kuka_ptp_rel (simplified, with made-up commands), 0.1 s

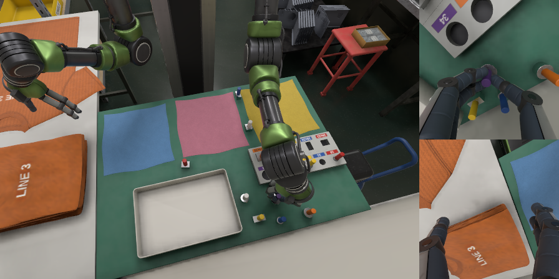R joints 47 -7 134 -36 -104 -133, 258 -498 149, 0 0 -100, 34 94 0, 126, tips 0 -75 146, 12 74 147, -12 74 147. L joints -13 29 69 -33 -79 -120, 673 144 52, -2 -2 -100, 68 73 -3, 3, tips 0 10 144, 12 -10 146, -12 -10 146. Torso joints 630. Base. Camera 758 -100 707, -45 11 -89, 23 97 0

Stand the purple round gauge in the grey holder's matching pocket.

L: PTP_REL {A1 -0.01, A2 0.16, A3 1.46, A4 0.13, A5 -1.37, A6 -0.89}
L: GRIP(0.0)
